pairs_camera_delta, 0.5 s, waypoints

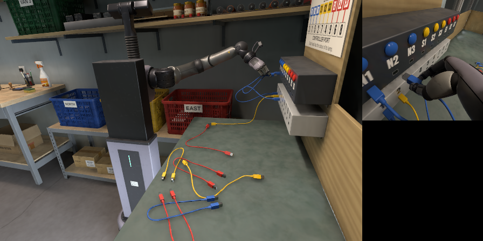R 444 -232 1048, 71 65 26, -6 43 -90, 2, tips 17 30 104, 13 51 105, 6 38 53, -8 36 47. Base. Camera 521, -7 -92 -39

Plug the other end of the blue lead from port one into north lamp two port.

position x=+2 y=+2 z=+0 rotation rx=+0.0 ry=+0.0 rz=-0.1 grip=-2 thumb thumb_x=-3 thumb_y=+7 thumb_z=-2 index index_x=+2 index_y=-10 index_z=-3 middle middle_x=+0 middle_y=+0 middle_z=+0 ring ring_x=+0 ring_y=+0 ring_z=+0 | base forward=+0 left=+0 turn_left=+0.0
